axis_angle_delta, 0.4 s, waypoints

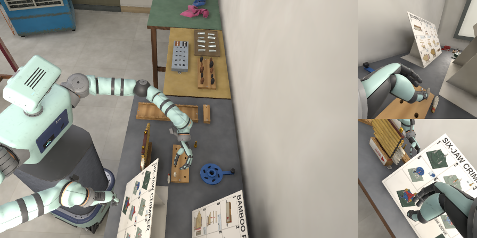R 503 -162 122, 0 1 -100, 85 53 0, 20, tips 12 23 104, 18 56 105, 3 56 105. L 689 119 74, -23 -76 -61, -96 28 0, 21, tips 13 -23 105, 18 -56 106, 3 -56 105. Base. Camera 837 -374 1063, -20 59 -78, 93 37 5

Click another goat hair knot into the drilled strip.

right position: 0.0 0.0 0.0; gripper: 2.0; thumb: 0.0 0.0 0.0; middle: -0.1 -0.1 0.0
left position: 0.2 -0.1 -1.4; rotation: -0.69 0.26 0.68 2.2; gripper: 2.1; index: 0.0 0.0 0.0; middle: 0.1 -0.1 0.0
base: 0.0 0.0 0.0
